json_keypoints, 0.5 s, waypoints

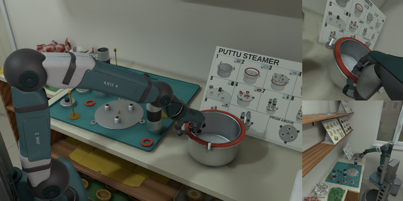R 520 -3 94, 2 9 -100, 98 -18 0, 5, tips 20 32 106, 19 60 108, 7 45 63. Base. Camera 60 -690 781, 35 75 -56, 90 -43 -2
{"arm": {"points": [517.9, -14.3, 213.6, 507.8, -1.1, 94.1, 532.6, -5.5, 94.2], "thumb": [19.8, 31.9, 106.2], "index": [18.7, 59.7, 107.7], "middle": [6.6, 44.7, 62.5]}, "base": [0.0, 0.0, 0.000]}

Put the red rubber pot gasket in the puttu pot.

{"arm": {"points": [518.5, -26.1, 212.3, 508.9, -29.3, 92.3, 528.8, -30.4, 92.4], "thumb": [18.3, 40.8, 101.4], "index": [19.4, 51.4, 102.2], "middle": [6.6, 44.7, 62.4]}}
